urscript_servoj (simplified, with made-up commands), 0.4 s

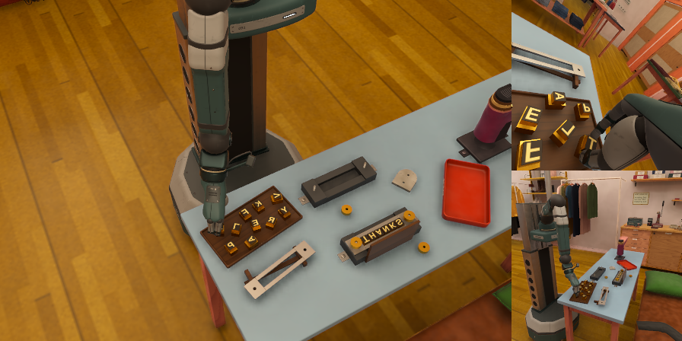R joints 30 63 112 -32 1, 503 -237 756, 1 1 -100, 86 -51 0, 10, tips 15 29 125, 15 65 125, 6 43 75. Torso joints 712. Camera 1160 -403 1894, -55 22 -80, 39 92 -1
servoj([0.5217, 1.1069, 1.9476, -0.5608, 0.0176])
rq_move(230)
set_thumb([0.015, 0.029, 0.125])
set_index([0.015, 0.065, 0.125])
set_middle([0.006, 0.043, 0.075])
set_torso([0.712])

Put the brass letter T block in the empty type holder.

servoj([0.5336, 1.1127, 1.9562, -0.5821, 0.1807])
rq_move(231)
set_thumb([0.016, 0.030, 0.125])
set_index([0.015, 0.064, 0.125])
